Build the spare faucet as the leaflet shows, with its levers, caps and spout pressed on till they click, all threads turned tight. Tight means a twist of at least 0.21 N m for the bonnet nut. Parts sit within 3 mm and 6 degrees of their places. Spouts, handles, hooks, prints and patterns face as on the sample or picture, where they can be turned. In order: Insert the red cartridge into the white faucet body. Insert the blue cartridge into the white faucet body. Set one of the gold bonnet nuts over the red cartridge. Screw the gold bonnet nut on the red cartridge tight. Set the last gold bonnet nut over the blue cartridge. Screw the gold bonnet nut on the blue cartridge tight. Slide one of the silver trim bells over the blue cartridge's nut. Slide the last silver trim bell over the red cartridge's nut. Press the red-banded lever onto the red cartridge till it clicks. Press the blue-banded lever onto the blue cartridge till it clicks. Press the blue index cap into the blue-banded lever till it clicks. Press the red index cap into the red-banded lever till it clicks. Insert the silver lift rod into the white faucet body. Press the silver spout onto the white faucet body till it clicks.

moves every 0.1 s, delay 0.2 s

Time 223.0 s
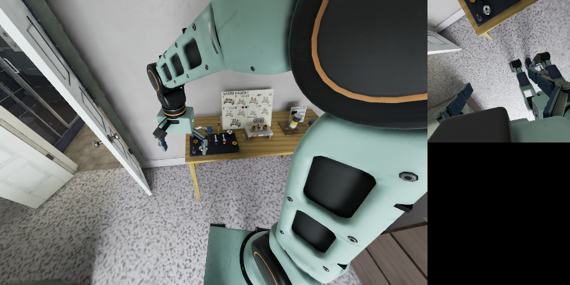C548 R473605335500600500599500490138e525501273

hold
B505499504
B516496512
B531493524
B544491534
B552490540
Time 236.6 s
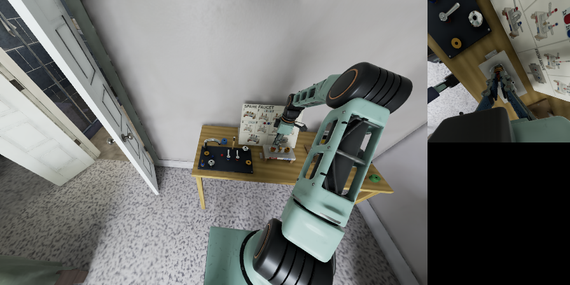C548 R592655388501600501535499594008e576536318

hold
hold
R501509502
R501501502
R501499502501500500500
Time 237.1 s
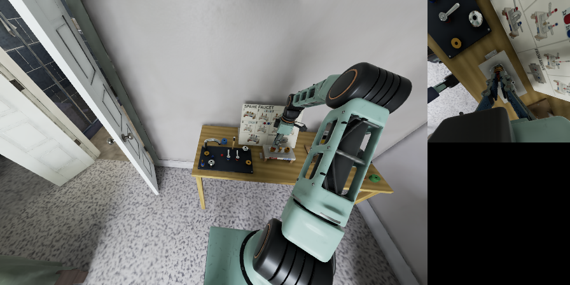C548 R592655388501600501535499594008e576536318

R501499502501500500529
hold
hold
R500499500
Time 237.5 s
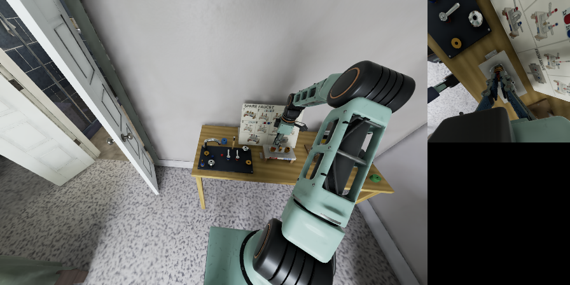C548 R592655387501600501535499594008e575535316

hold
hold
hold
R501500500
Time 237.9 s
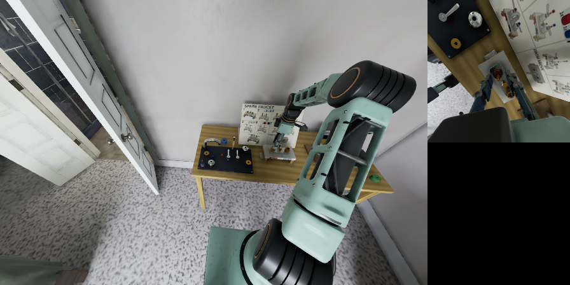C548 R592655387501600502535498594037e575535316

R501499500
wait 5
R500500500500500500463
hold
hold
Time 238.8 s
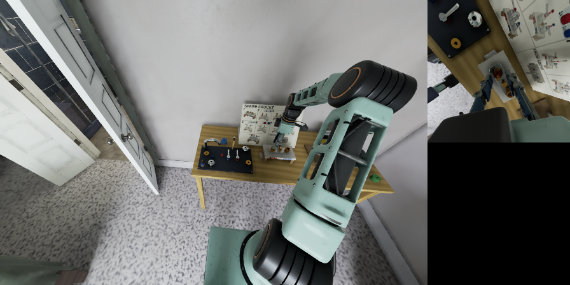C548 R592654387501600502535498594037e575535316

hold
hold
hold
hold
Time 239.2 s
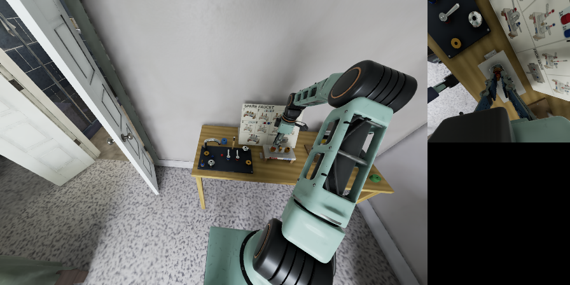C548 R592654387501600501535499594009e575535316

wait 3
R500502502
R501504502
R501507502
R501510502
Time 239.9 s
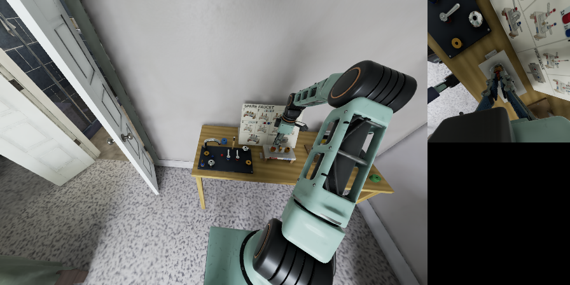C548 R592655387500600501535499594008e575535316

R501512502
R501515502
R501518502
R501520502
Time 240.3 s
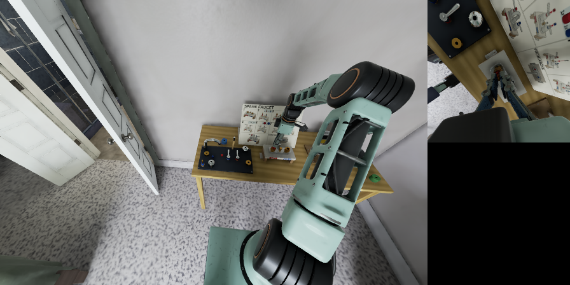C548 R592655388500600501535499594008e576535317

R501523503
R501525503
hold
hold
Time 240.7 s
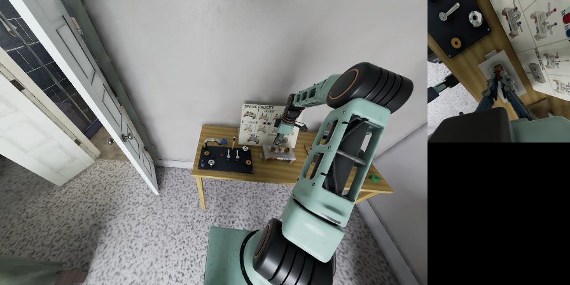C548 R592656388501600501535499594008e576536318

hold
R501509503
R501500502
R501499502
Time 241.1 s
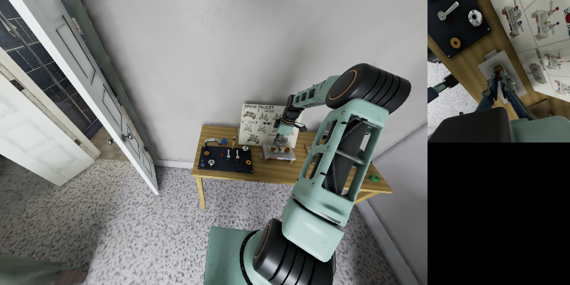C548 R592656388501600501535499594008e576536318

R501498502501501500517
hold
hold
hold
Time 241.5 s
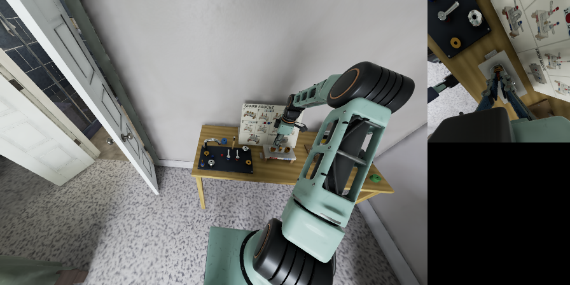C548 R592656387501600501536499593014e575535316

hold
hold
R499494500
R496486500500499500500
R486476498500497500500
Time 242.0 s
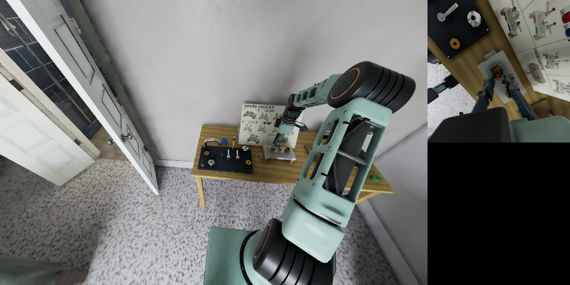C548 R592655387501600502536498593025e575535316

R474473495500494500504
R461479492500491500500
R451489491499489500500
R447498491499489500500
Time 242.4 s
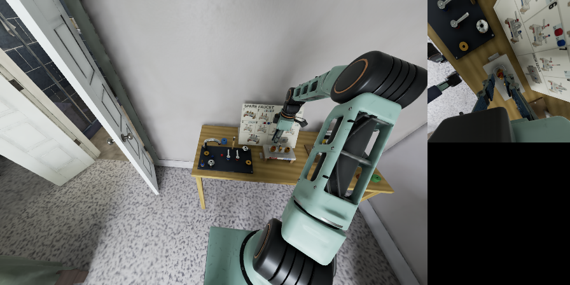C548 R586646387501600502531498595027e572529312

R447504491500489500500
R446507491500488500500
R446507491500488500500
R447507491499489500500
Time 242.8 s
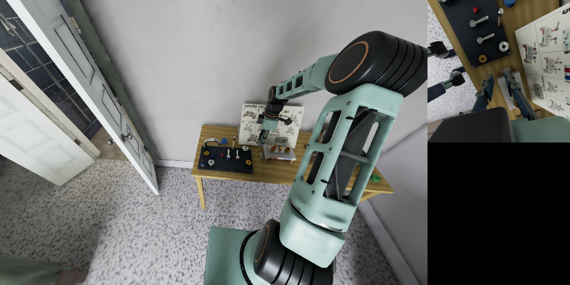C548 R561645382501600502513498599029e560522310

R446507491499489500500
R447507492500488500500
R446507491500488500500
R447506491500489500500
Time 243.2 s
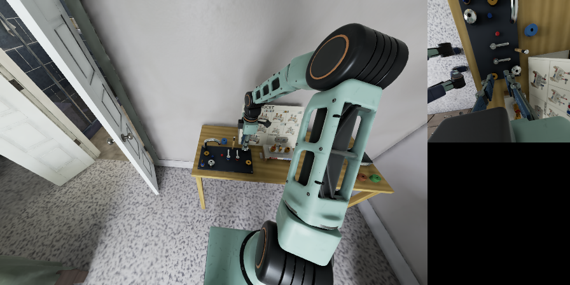C548 R540647379501600502497498600029e553521312

R447507491500489500500
R447507491500488501500
R447508491500488501500
R448511491500489500500
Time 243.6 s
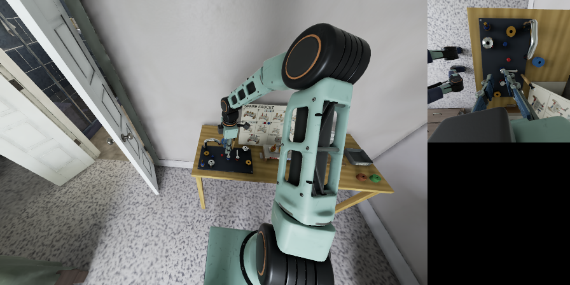C548 R513651375501600502477498597029e541522315

R451514492500490500500
R459518494500491500500
R470520495500493500500
R483517497
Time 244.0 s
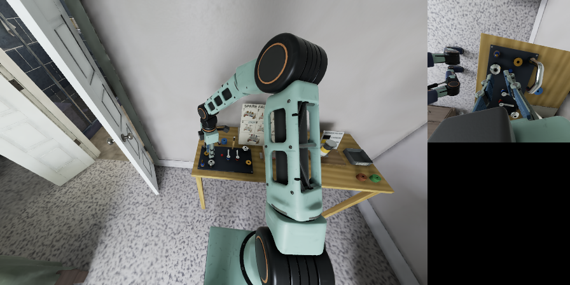C548 R491656371501600502461499592029e530527320

R493513499500499501500
R499507500
hold
hold
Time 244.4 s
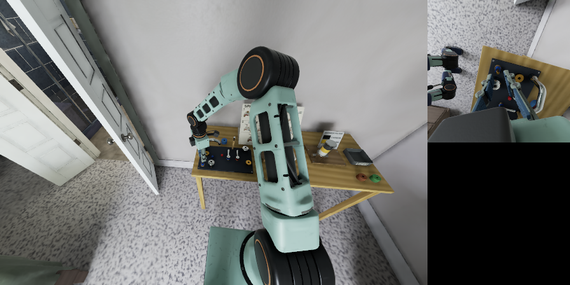C548 R485663370501600502457499590029e527531323

hold
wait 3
R500505499
R500510498499500500500
R500516498
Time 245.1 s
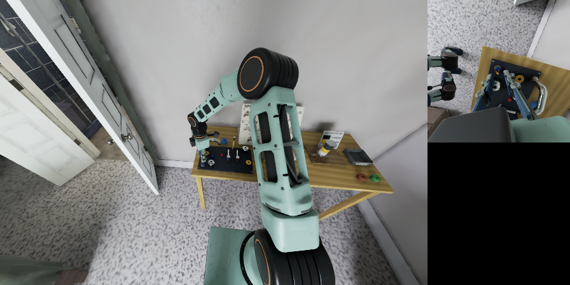C548 R485663370501600502457499590029e527531323

R500518500
R499515500
R500509501
R501504500
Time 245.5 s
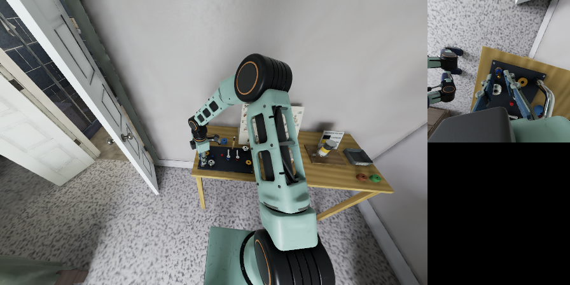C548 R485669369501600501457500590029e525535326

hold
R500500500
hold
R500500500500500500471
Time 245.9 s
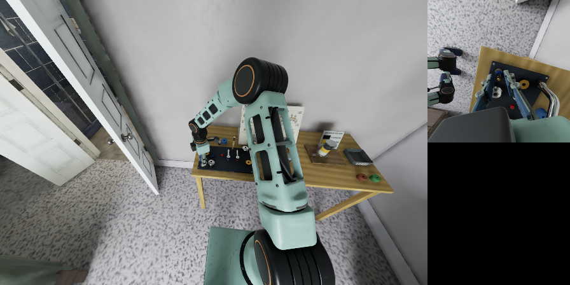C548 R485672370501600501457499590029e525536327

hold
hold
hold
hold
hold
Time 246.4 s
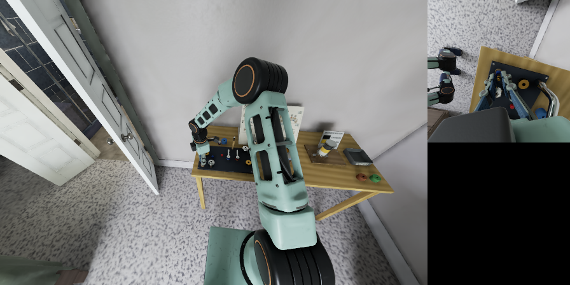C548 R485672370501600501457499590009e525536327

hold
hold
R500493500
R501485500
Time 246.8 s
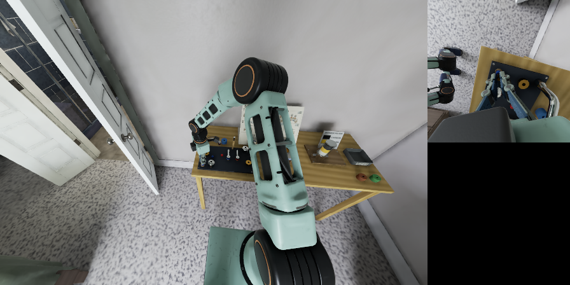C548 R485672370501600501457499590008e525536327

R510476501499502500500
R521470503499505500500
R535472505500508501500
R546478506500510500500
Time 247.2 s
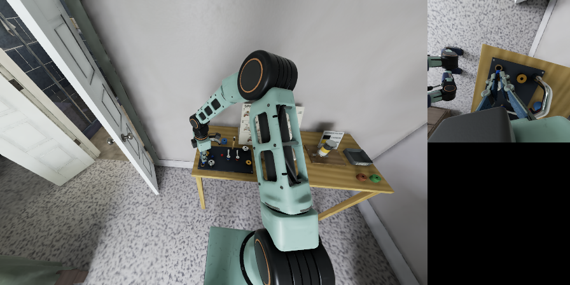C548 R489662370500600501460500592008e530530323

R551484506499511500500
R553488507499511500500
R553490506500511499500
R553490507500512499500
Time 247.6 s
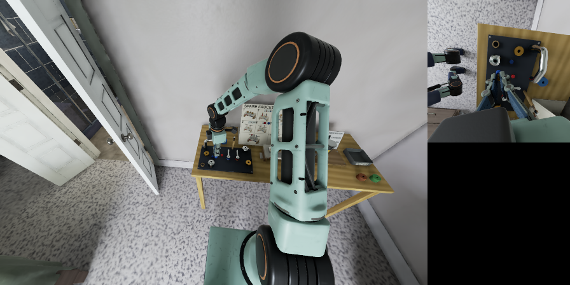C548 R508655372500600500474499596008e539525318

R554490507500512499500
R554490507500512500500
R552490507500511500500
R554490507500512499500
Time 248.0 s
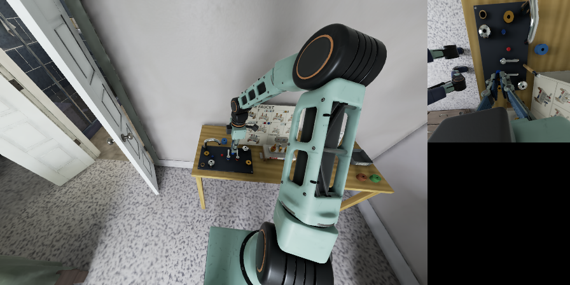C548 R532650375500600501491500600008e549521313

R555490507500512499500
R553490507500511500500
R553491507500511500500
R553491507500512500500
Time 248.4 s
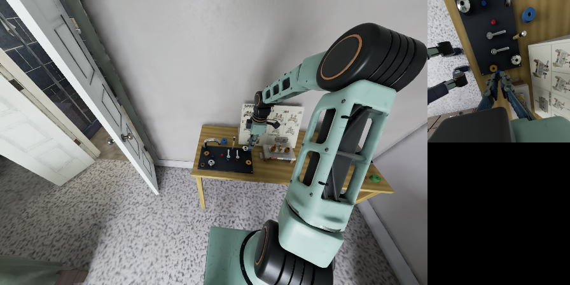C548 R555646378500600500509500600008e558521310

R553490507500512499500
R552490506500512499500
R554491507500512499500
R554493507500511500500
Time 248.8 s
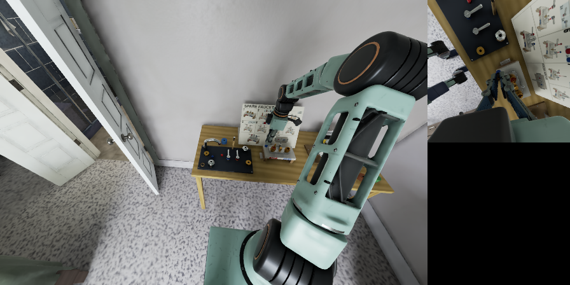C548 R579641381501600500527500596008e567523308

R553498507500511500500
R550506506500511499500
R539516505500509499500
R527523503501506499500
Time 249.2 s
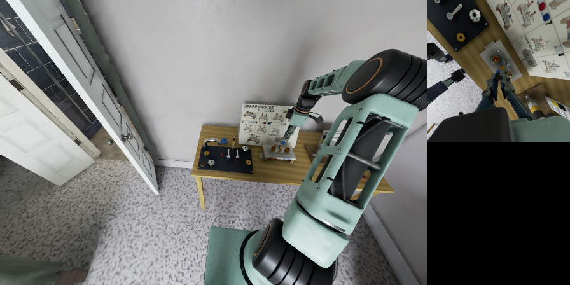C548 R605640384500600499545500589008e577531311

R513520502501503499500
R505514501
R501507500
hold
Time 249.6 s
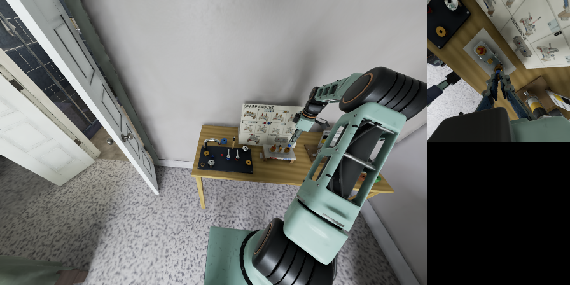C548 R612648385501600500551500586008e581537313

hold
hold
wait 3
R499503500
R499507500
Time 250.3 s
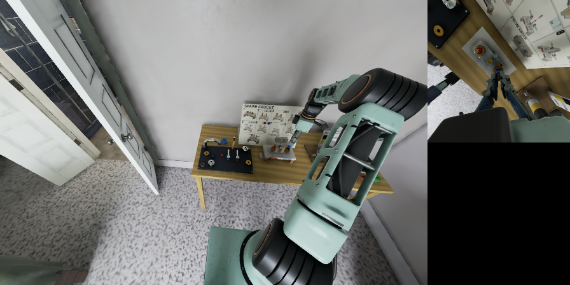C548 R613649385501600500550500586008e581537314

R499509499
R500510499500501501500
R500511500
R499513500500500500500
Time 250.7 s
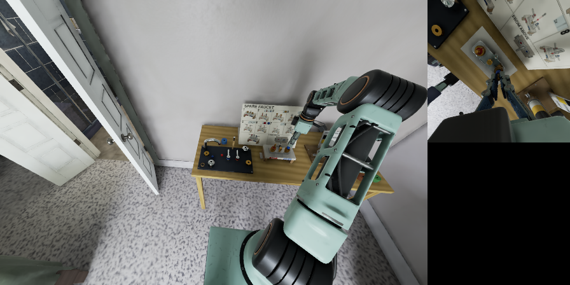C548 R612652385501600500551500586008e582539315

R499518500
R499522500
R499525500
R499528500
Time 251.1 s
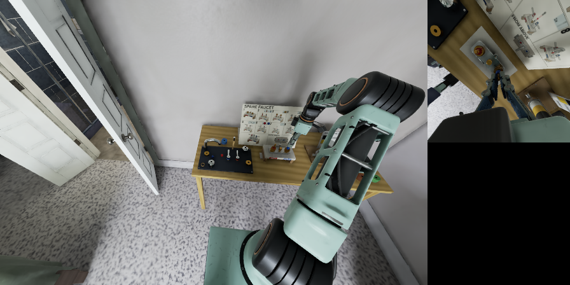C548 R613652386501600501551499586008e583539316

R499531500
R501500503499500500500
hold
R501493502501500500500
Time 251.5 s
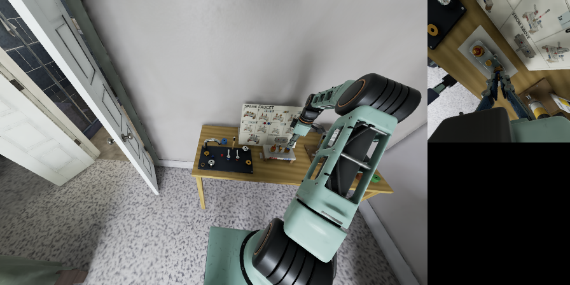C548 R613655386501600500551499586008e583540316

hold
hold
R501495502
R501498502
R501501502
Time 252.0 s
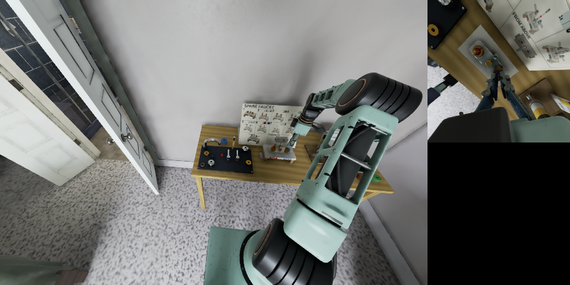C548 R612655385501600500551500586008e582540315

R501505502
R500508502
R500511502
R500514502
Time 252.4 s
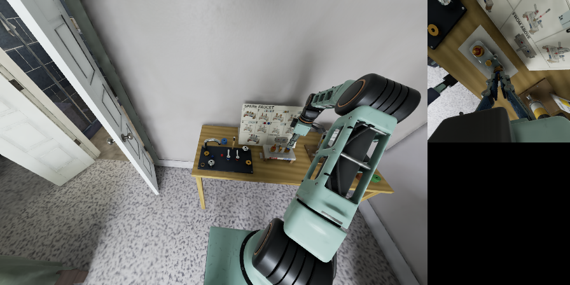C548 R613655385501600500551500586008e583541316

R500517501
R500520501
R500522501
R500523502
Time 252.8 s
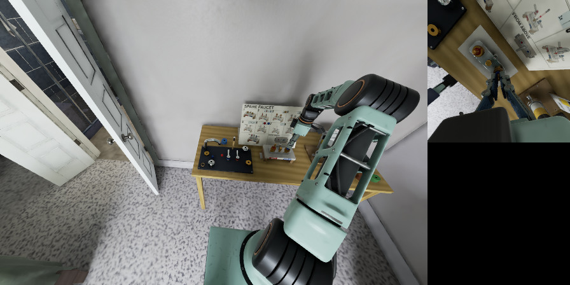C548 R613655386501600501551499586008e583541317

hold
hold
hold
hold
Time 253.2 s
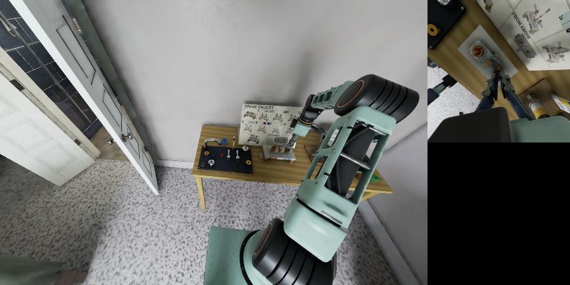C548 R613655386501600501551499586008e583541317

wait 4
R501521503500498500500
R501521503499496501500
R501521503500497501500
R501521502502499501500
R501521502503503499500
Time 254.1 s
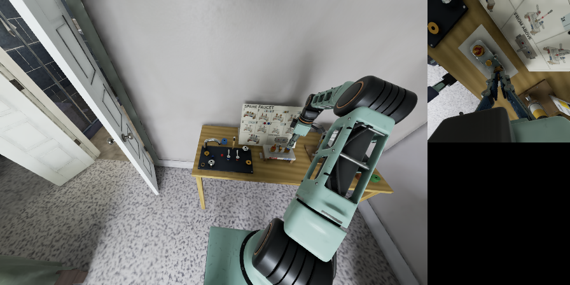C548 R613655386500600499548501588008e584542317

R500521502502507498500
R500521502500506498500
R500520503499502499500
R501520503499498500500
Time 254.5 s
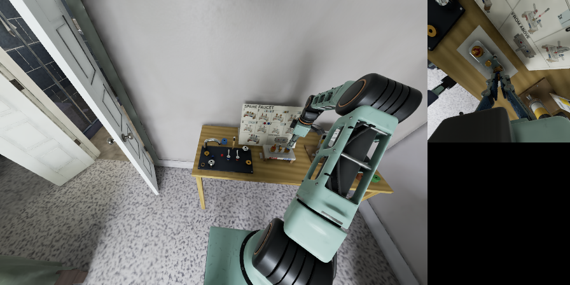C548 R613655386502600502553497584008e583540317

R501520502500497501500
hold
hold
R501521503499496501500
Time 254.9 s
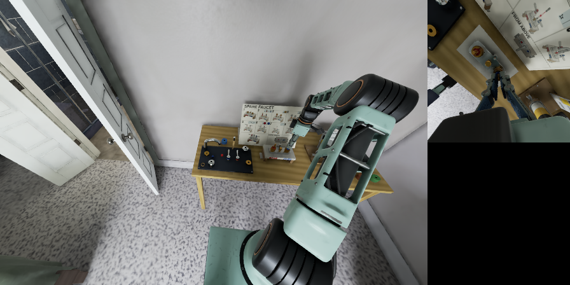C548 R613656386502600501552498586008e583541317

R501522503498493501500
R501522502500495501500
R501521502503499501500
R501521501503506500500
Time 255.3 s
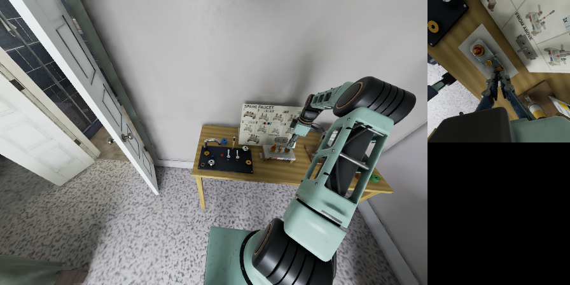C548 R613656386500600500546500589008e584542317

R500521502502510498500
R500520502500508497500
R500520503498503498500
R501519503498498500500
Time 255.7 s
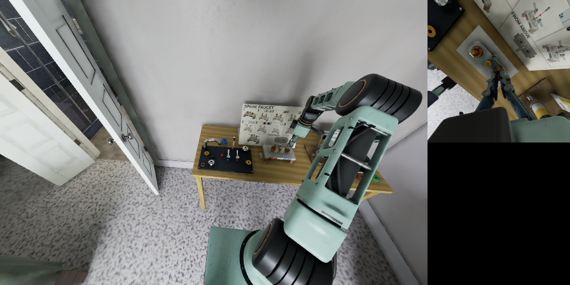C548 R613656386502600502554497584008e583540317

R501519503500495502500
hold
hold
R501507503500499500500
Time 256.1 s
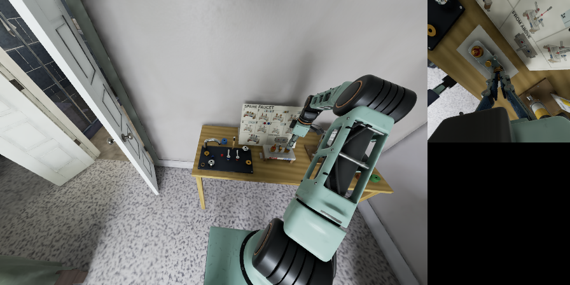C548 R613656386501600501552499586008e583541318

R501497502
R501494502
R501494502501500500517
hold
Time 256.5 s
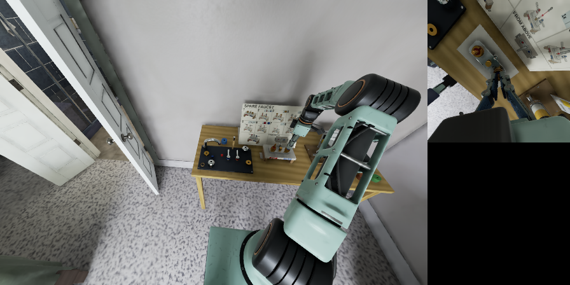C548 R612656385501600500551500586008e583541315

hold
hold
hold
hold
